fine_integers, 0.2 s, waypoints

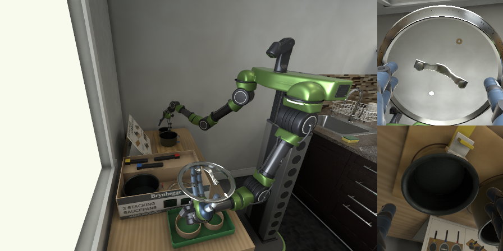R 562 -699 98, 26 18 -95, -57 82 0, 126, tips 0 -72 146, 12 71 147, -12 71 147. L 553 367 366, 0 0 100, -17 99 0, 122, tips 0 72 147, 12 -67 149, -12 -68 149. Base. Camera 730 784 768, -24 -88 -40, -97 25 3
56176,-69930,9842,-8498,27064,1333,12571,0,-7207,14583,1152,7093,14650,-1151,7055,14668,55349,36676,36591,-8,18,1724,12202,0,7192,14674,1151,-6682,14894,-1152,-6758,14861,0,0,0

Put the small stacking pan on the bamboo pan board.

56176,-69930,13242,-8382,27110,1357,12563,0,-7201,14588,1152,7118,14657,-1151,7055,14665,55349,36693,36786,-3,17,1723,12610,0,9846,13123,1151,-9019,13813,-1152,-9028,13801,32,34,-2
